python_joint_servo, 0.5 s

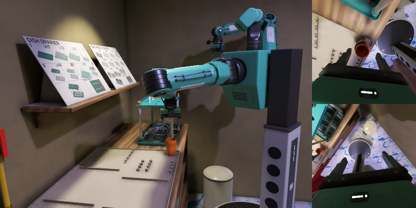R joints 162 37 -132 120 -38 79 -123, 399 -178 525, 0 0 -100, 0 -100 0, 110. L joints 77 83 -100 137 72 -76 19, 350 359 156, 0 0 -100, -62 -79 0, 78. Torso joints 700. Base. Camera -531 1232 546, 74 -64 -19, -66 -75 -4
right.servo_j([2.831, 0.645, -2.295, 2.099, -0.671, 1.379, -2.155])
right.gripper.move(0.110)
left.servo_j([1.351, 1.449, -1.749, 2.396, 1.255, -1.332, 0.325])
left.gripper.move(0.078)
torso.move(0.700)
base.move(0.000, 0.000, 0.000)

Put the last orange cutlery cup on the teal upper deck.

left.servo_j([1.276, 1.486, -1.792, 2.373, 1.163, -1.243, 0.305])
